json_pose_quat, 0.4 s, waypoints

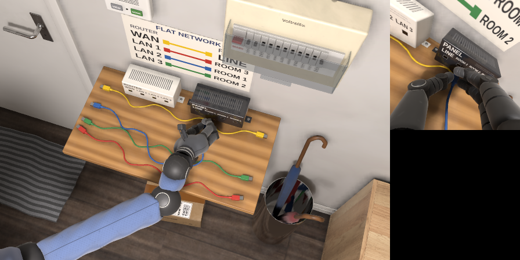R 655 -791 56, 76 -31 -57, -6 -90 42, 2, tips 0 -14 177, 15 6 176, -15 15 178. Base. Camera 34 -766 1432, 40 0 -91, 0 -100 0
{"arm": {"position": [0.655, -0.791, 0.056], "rotation": [0.208, 0.883, 0.066, 0.414], "gripper": 0.002, "thumb": [0.000, -0.014, 0.177], "index": [0.015, 0.006, 0.176], "middle": [-0.015, 0.015, 0.178]}, "base": [0.000, 0.000, 0.000]}

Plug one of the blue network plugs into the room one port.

{"arm": {"position": [0.669, -0.795, 0.056], "rotation": [0.167, 0.890, 0.065, 0.418], "gripper": 0.000, "thumb": [0.000, -0.009, 0.175], "middle": [-0.015, 0.005, 0.174]}, "base": [0.000, 0.001, 0.001]}
